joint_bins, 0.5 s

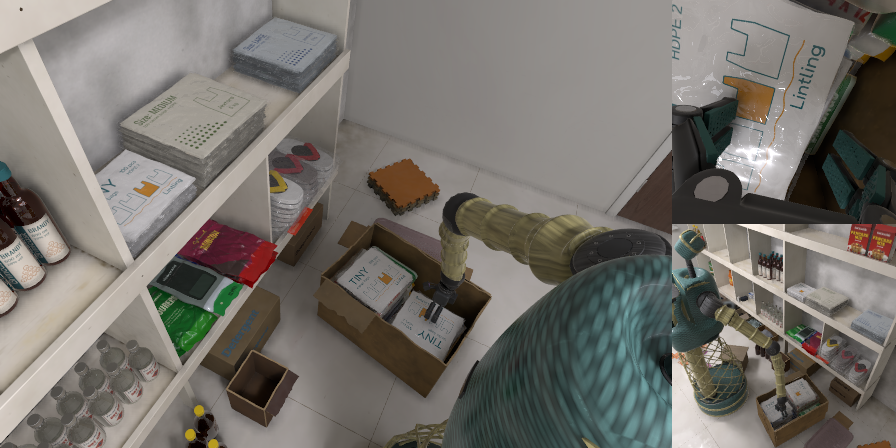R joints 47 36 5 52 -101 21 -110, 321 -676 258, -1 4 -100, 0 -100 -4, 105. Torso joints 708. Camera 273 350 1782, 31 -57 -76, -83 -55 8

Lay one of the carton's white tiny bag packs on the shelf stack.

125 126 126 124 128 130 132 239 128
